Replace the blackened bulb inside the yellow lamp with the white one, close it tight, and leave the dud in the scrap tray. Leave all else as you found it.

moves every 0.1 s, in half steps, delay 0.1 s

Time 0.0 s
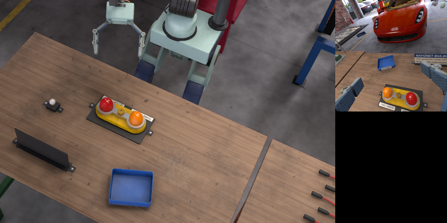C555 R492832530501549413400502500138e552762643

hold
Re494502508
Re484506523
Re478510533
Re473512537
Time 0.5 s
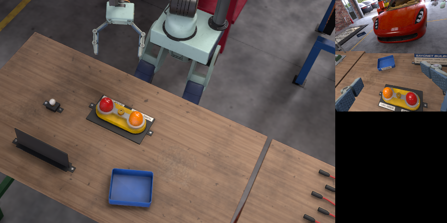C555 R492832530501549413400502499138e551763645

Re471514539
Re469516539
Re468518536
Re468518536
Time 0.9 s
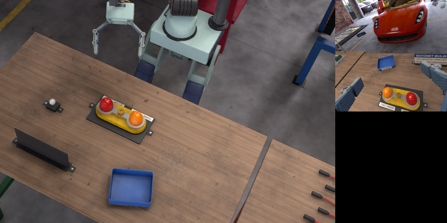C555 R492832530501549413400502499138e544766653

R500498500e470520533
Re470520530
Re470520530
Re470520526
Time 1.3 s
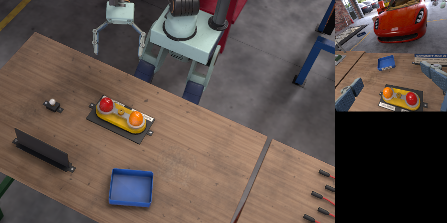C555 R492832530501549413400502500138e537770660

R501504498503500499460e477514516
R502514497508502498460
R503528492514504497460
R505548486523504494460
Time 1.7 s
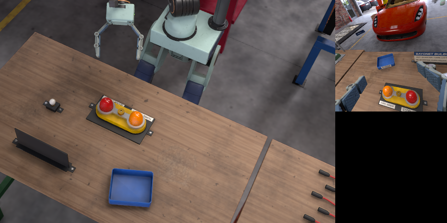C555 R492834530501552415400503500119e533772663

R505562482530506491460
R506568480534508492460
R508566481536508493460
R507564483536510493471
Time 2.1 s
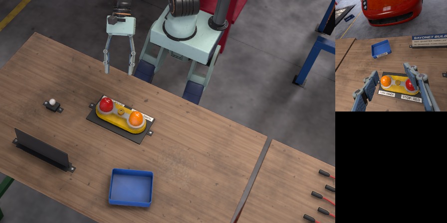C555 R494847526501570429401508506062e539764644

R507562483536510493500
R506560485538508494500
R507558483537508496500
R506556485536510497500e536514379
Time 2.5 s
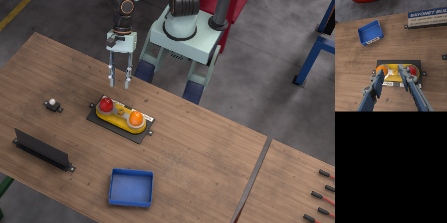C555 R495861522501587451402510516040e547760617

R505554486536510497500
R506552485536508497500
R505552486536508497500e535544384
R505550489534508499500e532552389
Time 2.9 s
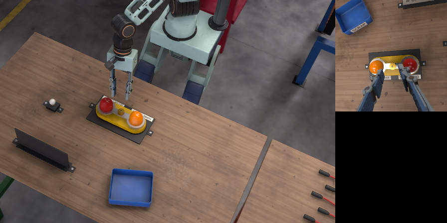C555 R496873519501597477403507525040e554765590

R506546487533508501500e523552405
R504534491526506501500e514544430
R501520496514504500500
R501508498506502502500
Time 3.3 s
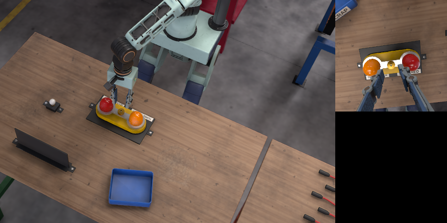C555 R497881517500600499405501531040e560776569

hold
R500500500500500500500
hold
hold
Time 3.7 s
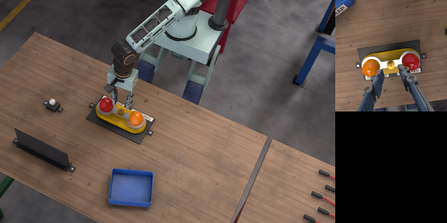C555 R497882517500600501405500531040e560777567

R500518500500500500497
R500538500
R500550500
R500550500
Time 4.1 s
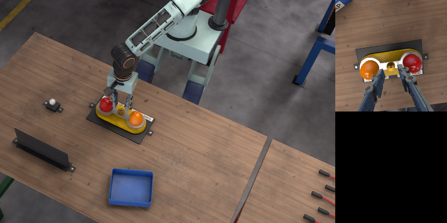C555 R497887517500600501405500531037e560779565

R500542500
R500528500
R500514500
hold
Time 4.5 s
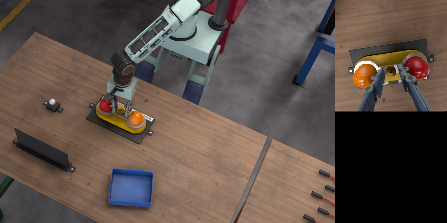C555 R497895517500600501405500531037e559782561

R500500500
R500500500498500499475
hold
R500500500500500500500
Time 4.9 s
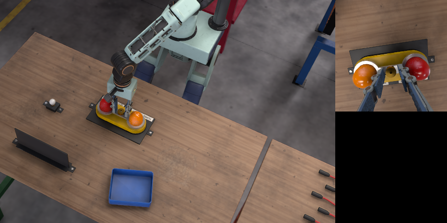C555 R497895517500600500405500531035e559782561

hold
hold
hold
hold
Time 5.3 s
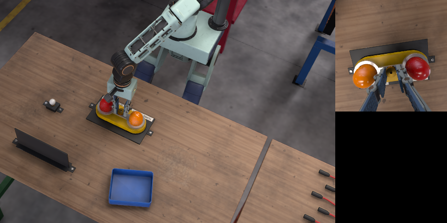C555 R497895516500600500405500531026e559782561

hold
R500498500500482500500
R500498500500458500500
R500498500500428500500
R500498500500406500500
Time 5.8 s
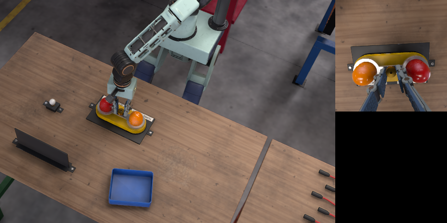C555 R497895516500600500401500517026e558781562

R500498500500396500500
R500500500500392500500
R500500500500392500500
R500500500501394498500
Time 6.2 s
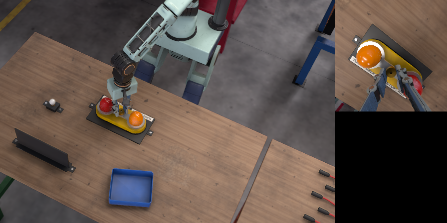C555 R497895516500600500417500444026e551777566

R500500500501392498500
R500500500501392498500
R500500500501392498500
R500500500501392498500
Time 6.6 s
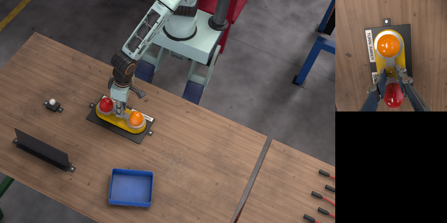C555 R497895516499600500484500401026e545775570

R500500500501392498500
R500500500501392498500
R500500500501392498500
R500500500501392498500e481500507
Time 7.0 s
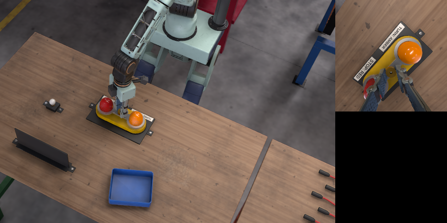C555 R497895516500600499561500421026e539774574

R500500500503392499500
R502500501501390498500
R502500501501392498500
R502500501500394500500
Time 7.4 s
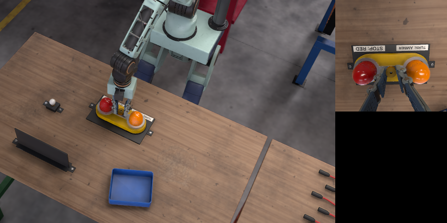C555 R497895516500600500600500491026e535773576

R500500500500392500500
R500500500500392500500
R500500500500392500500
R500500500500392500500
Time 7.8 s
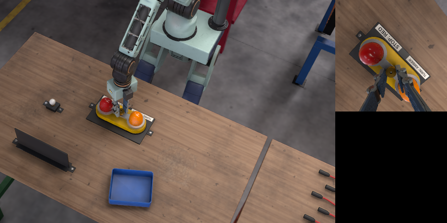C555 R497895516500600500575500566026e530773579

R500500500500392500500
R500500500501390498500
R500500500501392498500
R500500500501392498500
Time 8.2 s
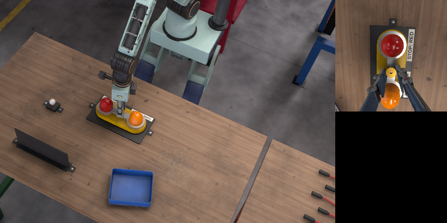C555 R497895517500600500502500600026e525773581

R500500500501392498500
R500500500501396498500e483504508
R501500498500410500500
R503500499500426500500
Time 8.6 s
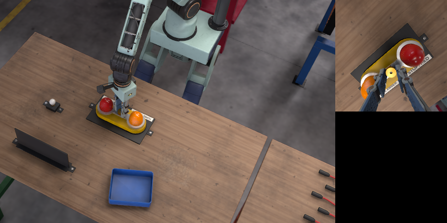C555 R497895517500600500429500571026e520774583

R503500499501434498500e456512519
R503500499501442498500e422524534
R503500499499452497500e405538540
R503498499498468499500e428534531
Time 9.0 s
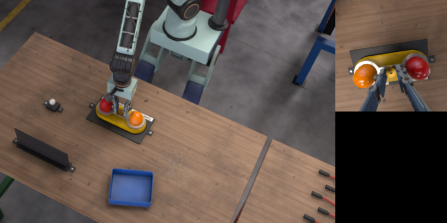C555 R497895517500600501404499527026e511777588

hold
hold
R503498499498500499511
hold
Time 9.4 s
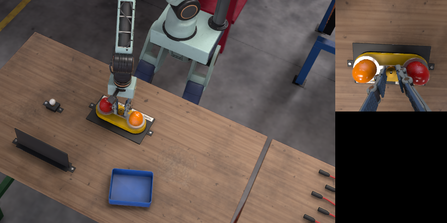C555 R497895517499600501401499512026e502781591

R500498500e489506505
Re487508505
hold
hold
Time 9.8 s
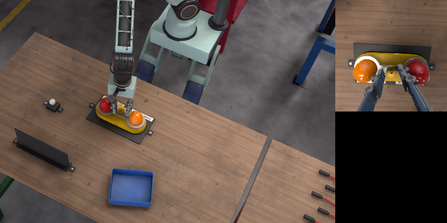C555 R497895517500600500401500512037e500782592

hold
hold
R500500500500520500500e492506502
R500500500500544500500
R500502500501572498500
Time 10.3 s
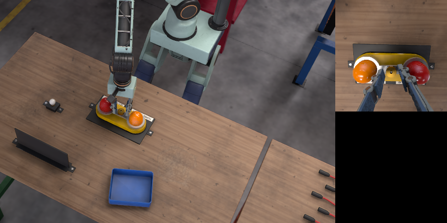C555 R497895517500600500402500518037e500782593

R503500499501594498500
R500500500502608501500
R500500500502610501500
R500500500502610501500
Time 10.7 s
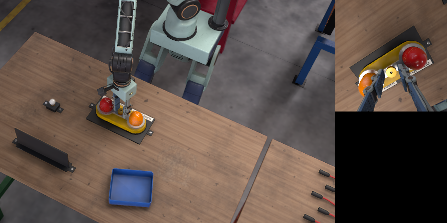C555 R497895517500600500433500575037e505779590

R498498499500608500500
R500500500500608500500
R500500500502612501500
R500500500502610501500
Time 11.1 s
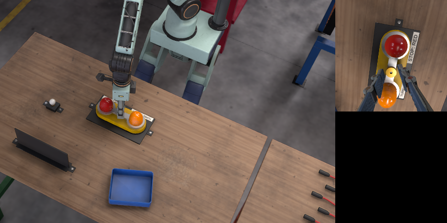C555 R497895517501600500510500600037e512776587

R500500500502608501500
R499500502500610500500
R500500500500608500500
R500500500502608501500
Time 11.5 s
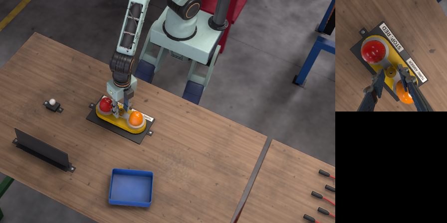C555 R497895517500600500581500559037e519774584

R500500500502610501500
R500500500502610501500
R500500500500610500500
R500500500500610500500
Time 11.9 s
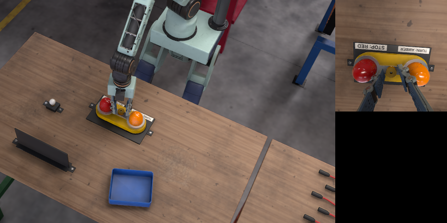C555 R497895517500600500598500480037e524773581

R500500500502608501500
R500500500502610501500
R500500500500610500500
R500500500499610502500
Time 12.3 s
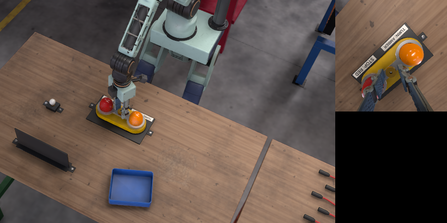C555 R497895516500600500551500414037e530773578

R500500500502610501500
R500500500502608501500
R500500500500610500500e517502492
R502500501499610502500
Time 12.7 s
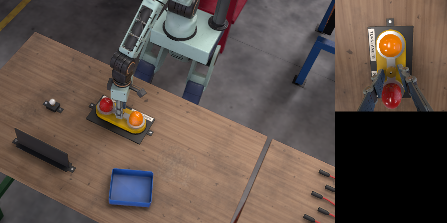C555 R497895516500600501471501404037e535773576

R499500502500610500500
R500500500500610500500
R498500499502608501500
R501500498502610501500
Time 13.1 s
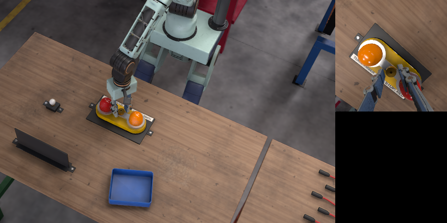C555 R497895517500600500410500457037e539774574

R501502498499604502500
R500500500499582502500
R499500502500556500500
R500500500500528500500
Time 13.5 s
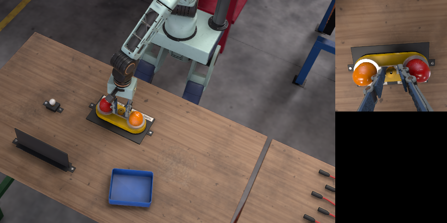C555 R497895516500600500404500529037e544775571

R500500500500508500500
hold
R500500500502500501475
hold
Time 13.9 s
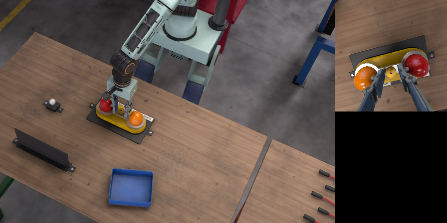C555 R497895517500600500409500541037e545775570

hold
hold
hold
hold
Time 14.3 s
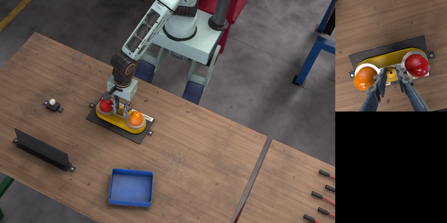C555 R497895516500600500409500541026e545775570

hold
hold
R500500500500480500500
R500500500498456499500
R500500500499428497500
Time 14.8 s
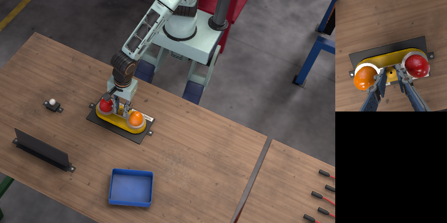C555 R497895516500600500407500536025e545775570

R500500500501404498500
R500500500501394498500
R500500500499392497500
R500500500499392497500
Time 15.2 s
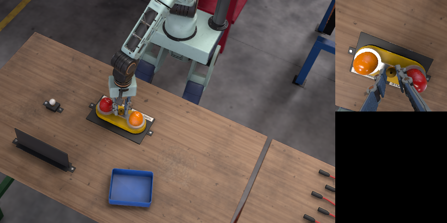C555 R497895516499600500404499471025e541774573

R500500500501390498500
R500500500501392498500
R500500500501390498500
R500500500501390498500e468500512
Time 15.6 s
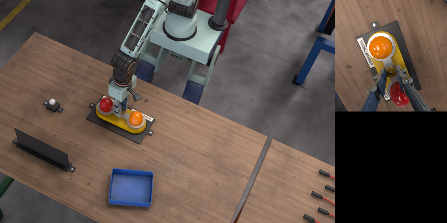C555 R497895517499600500457499410025e536773576

R500500500501390498500
R500500500501392498500
R500500500503390499500
R500500500503390499500
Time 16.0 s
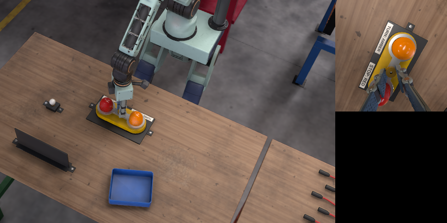C555 R497895517500600499538499407025e530773579

R500500500503390499500
R500500500500390500500
R500500500500390500500
R500500500500390500500
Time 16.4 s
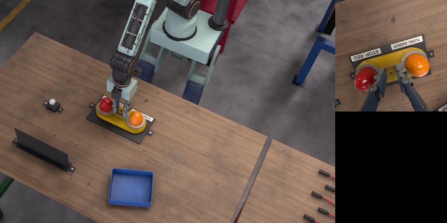C555 R497895517500600500594500466025e525773581

R500500500500392500500
R500500500500392500500
R500500500498390499500
R500500500498388499500
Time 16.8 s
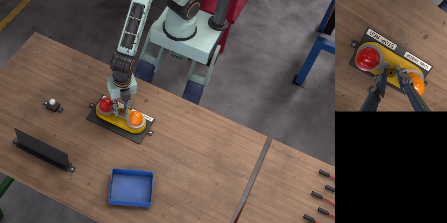C555 R497895517500600500589500546025e520774583

R500500500498392499500
R500500500498392499500
R500500500498390499500
R500500500498390499500e464512517
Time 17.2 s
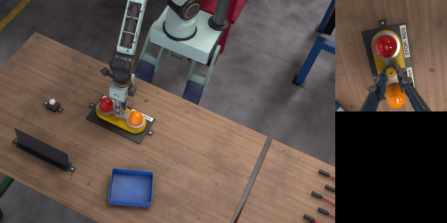C555 R497895517500600500525500597025e515775586

R500500500498390499500
R500500500498392499500
R500500500498392499500
R500500500499392497500
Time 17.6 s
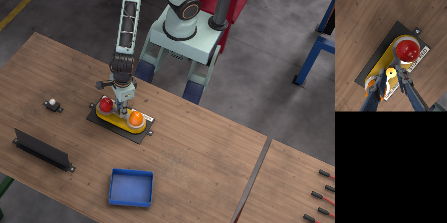C555 R497895517499600500446499584025e508778589

R500500500499396497500
R500500500499418497500
R500500500499444497511e468520515
R500500500499472497500
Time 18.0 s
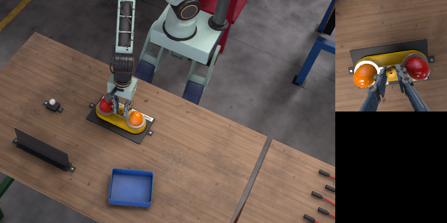C555 R497895517499600501403499525025e501782592

hold
hold
R500500500500504500500
R499500502500520500500
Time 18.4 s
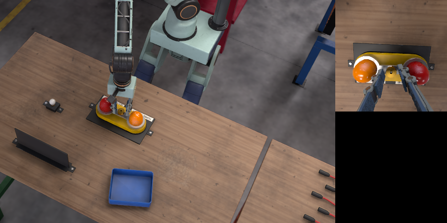C555 R497895517500600500401500512037e498783593

R500500500500542500500
R500500500500570500500
R500500500500594500500
R500500500500606500500
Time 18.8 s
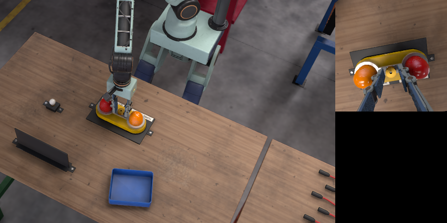C555 R497895517500600500410500543037e501781592

R501500498500610500500
R502500501502610501500
R500500500502610501500
R500500500500610500500
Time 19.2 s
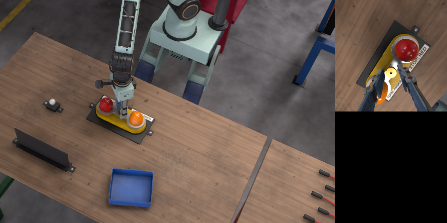C555 R497895517500600500469500595037e509777589

R500500500500610500500
R500500500500610500500
R500500500502608501500
R500500500503610499500e519494489
